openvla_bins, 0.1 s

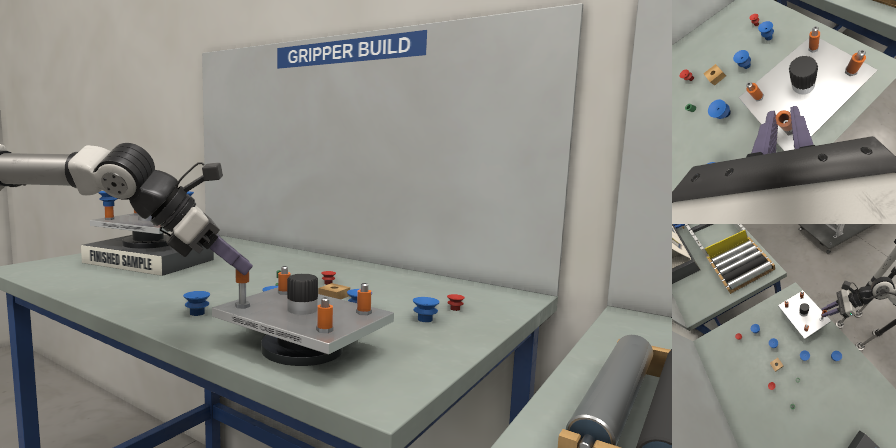R -151 65 844, 69 63 35, 33 15 -93, 19. Base. Camera 335, 2 -99 -16

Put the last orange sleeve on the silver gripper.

128 130 128 128 128 128 1 128 128 128
